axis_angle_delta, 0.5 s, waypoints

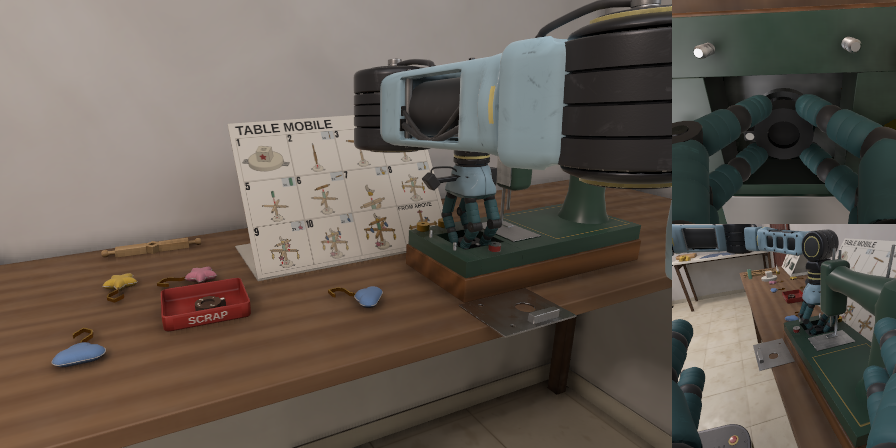R 369 -337 265, 19 98 -7, 98 -20 -9, 112, tips 19 -66 131, 19 66 131, -19 66 131, -19 -66 131. L 528 34 69, -3 -1 -100, 100 2 -3, 14, tips 19 15 130, 19 -15 130, -19 -19 130, -19 19 130. Camera -162 516 370, 90 -31 -31, -33 -94 -2

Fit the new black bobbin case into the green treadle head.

right position: 0.0 0.0 0.0; rotation: -0.58 -0.81 0.05 0.1
left position: 0.0 0.0 -0.7; rotation: -0.24 -0.65 0.72 0.1; gripper: 0.0; thumb: -0.1 -0.4 -0.1; index: 0.0 0.6 -0.2; middle: 0.0 1.0 -0.3; ring: 0.0 -0.9 -0.2
